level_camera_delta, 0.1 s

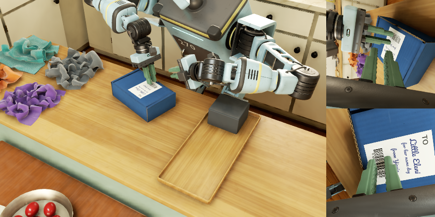R -57 895 1219, 20 94 -27, -74 -3 -67, 14. L 28 807 1144, -60 48 64, 32 88 -35, 12. Base. Camera 987, -1 65 76, 100 1 0

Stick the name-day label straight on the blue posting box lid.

R499495499 L500500500 B500500500
